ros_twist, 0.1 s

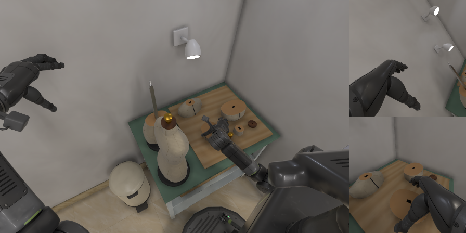R 418 -336 826, 53 -9 -84, -8 -100 5, 96, tips 15 -21 118, 21 115 119, 4 115 120, -13 116 116, -28 113 96. L 644 145 1316, 33 -47 -82, -47 67 -57, 96, tips 15 12 123, 21 -106 124, 4 -106 125, -13 -107 122, -28 -104 102. Base. Camera 164 170 1640, 44 -41 -80, -72 -70 -3

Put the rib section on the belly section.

right_twist: {linear: {x: -0.004, y: -0.007, z: -0.025}, angular: {x: 0.00, y: 0.00, z: 0.04}}
right_gripper: {position: 0.096}
right_thumb: {thumb_x: 0.000, thumb_y: 0.000, thumb_z: 0.000}
right_index: {index_x: 0.000, index_y: 0.000, index_z: 0.000}
right_middle: {middle_x: 0.000, middle_y: 0.000, middle_z: 0.000}
right_ring: {ring_x: 0.000, ring_y: 0.000, ring_z: 0.000}
right_little: {little_x: 0.000, little_y: 0.000, little_z: 0.000}
left_twist: {linear: {x: 0.000, y: 0.000, z: 0.000}, angular: {x: 0.00, y: 0.00, z: 0.00}}
left_gripper: {position: 0.096}
left_thumb: {thumb_x: 0.000, thumb_y: 0.000, thumb_z: 0.000}
left_index: {index_x: 0.000, index_y: 0.000, index_z: 0.000}
left_middle: {middle_x: 0.000, middle_y: 0.000, middle_z: 0.000}
left_ring: {ring_x: 0.000, ring_y: 0.000, ring_z: 0.000}
left_little: {little_x: 0.000, little_y: 0.000, little_z: 0.000}
cmd_vel: {linear: {x: 0.000, y: 0.000}, angular: {z: 0.00}}
